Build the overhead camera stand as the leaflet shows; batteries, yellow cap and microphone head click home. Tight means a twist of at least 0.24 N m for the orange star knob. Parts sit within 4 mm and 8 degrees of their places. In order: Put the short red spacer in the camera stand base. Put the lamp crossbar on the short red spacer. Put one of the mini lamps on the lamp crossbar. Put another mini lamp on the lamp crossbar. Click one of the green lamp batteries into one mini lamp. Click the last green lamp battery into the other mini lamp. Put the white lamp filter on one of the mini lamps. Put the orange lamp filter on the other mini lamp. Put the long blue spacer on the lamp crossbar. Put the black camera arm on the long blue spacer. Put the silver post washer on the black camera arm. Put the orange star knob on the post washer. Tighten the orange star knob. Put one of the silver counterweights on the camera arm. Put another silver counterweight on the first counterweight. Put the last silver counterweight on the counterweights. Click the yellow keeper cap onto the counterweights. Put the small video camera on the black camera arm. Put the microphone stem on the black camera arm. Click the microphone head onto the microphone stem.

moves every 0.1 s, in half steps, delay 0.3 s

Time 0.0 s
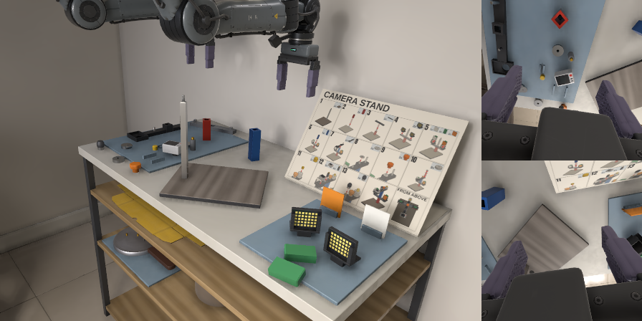C523 R542562514500600500570500428094e477512452 L468557584500600500570500428094e394514533

hold
R495502493502500496500
R488508479505500491500
R475516457508500485500
R465520436511500477500
R451526419517500470500
R441528410520498467500
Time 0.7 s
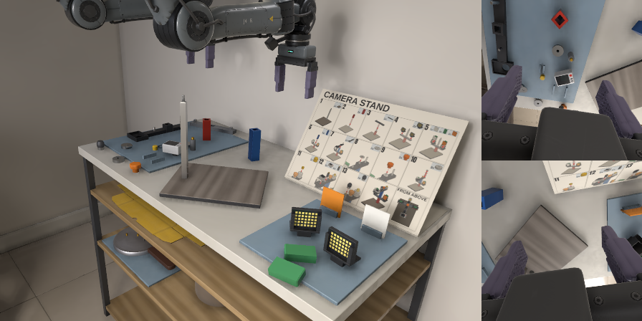C523 R541563511505600503570499428094e474515449 L468557584500600500570500428094e394514533

R437528403521498471500
R436528401520498478500
R437530403520498482500
R437528407521498488500
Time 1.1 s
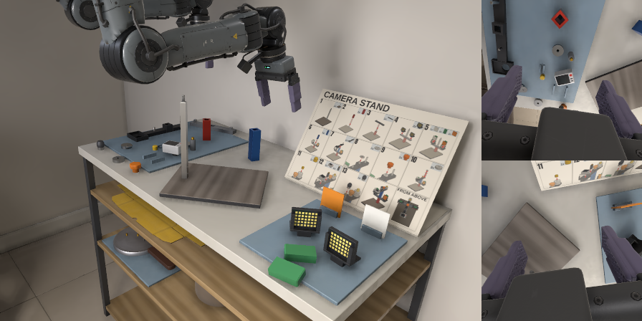C523 R529568493526595516569493428094e455527424 L468557583500600500570500428094e394514533

R442526416517498492500
R452522429516498496500e397470494
R466516448512500499500e445478476
R476510464508500499500e473484471
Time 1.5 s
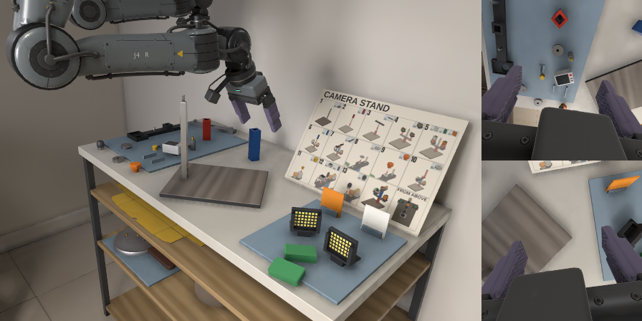C523 R515574472537588530569495428094e425526404 L468557583500600500570500428094e394514533

R488506479
hold
hold
hold
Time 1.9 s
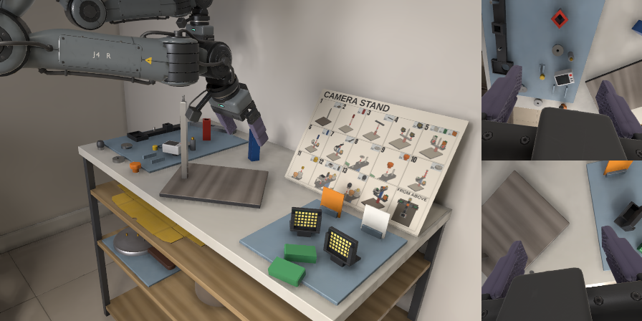C523 R509577462538585537570500428094e409521400 L468557583500600500570500428094e394514533

hold
B501500497
B503502488
B506504475
B510505462
